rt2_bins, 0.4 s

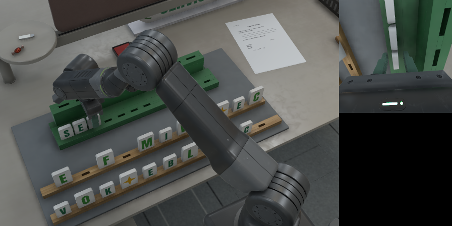R 626 273 71, 0 0 -100, 100 2 0, 36. Base. Camera -278 451 1223, 56 -28 -78, -45 -89 0

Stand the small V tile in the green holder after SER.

0 103 146 172 128 128 128 172 128 128 128
